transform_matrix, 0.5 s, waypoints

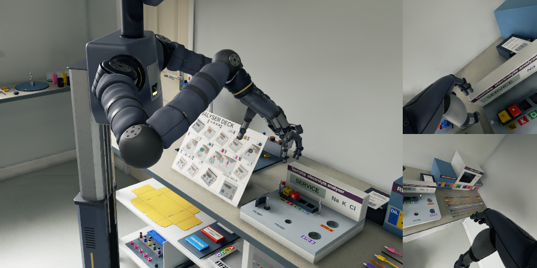R 486 -256 458, 0 0 -100, 100 0 0, 96, tips 15 -12 123, 21 106 124, 4 106 125, -13 107 122, -28 104 102. L 598 201 196, 1 2 -100, -65 -76 -2, 47, tips 15 -16 125, 24 -77 125, 6 -78 125, -10 -41 64, -22 -40 58. Base. Camera 491 -1295 894, -15 91 -39, 98 17 3
right matrix: 0.001 1.000 -0.001 0.486 1.000 -0.001 0.001 -0.256 0.001 -0.001 -1.000 0.458; gripper: 0.096; thumb: 0.015 -0.012 0.123; index: 0.021 0.106 0.124; middle: 0.004 0.106 0.125; ring: -0.013 0.107 0.122; little: -0.028 0.104 0.102
left matrix: 0.759 -0.650 0.010 0.598 -0.651 -0.759 0.017 0.201 -0.004 -0.020 -1.000 0.196; gripper: 0.047; thumb: 0.015 -0.016 0.125; index: 0.024 -0.077 0.125; middle: 0.006 -0.078 0.125; ring: -0.010 -0.041 0.064; little: -0.022 -0.040 0.058
base: 0.000 0.000 0.000

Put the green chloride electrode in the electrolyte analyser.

right matrix: 0.001 1.000 -0.001 0.486 1.000 -0.001 0.000 -0.256 0.000 -0.001 -1.000 0.459
left matrix: 0.806 -0.592 -0.001 0.525 -0.592 -0.806 0.011 0.384 -0.007 -0.008 -1.000 0.177; index: 0.024 -0.078 0.125; ring: -0.010 -0.041 0.065; little: -0.021 -0.039 0.060
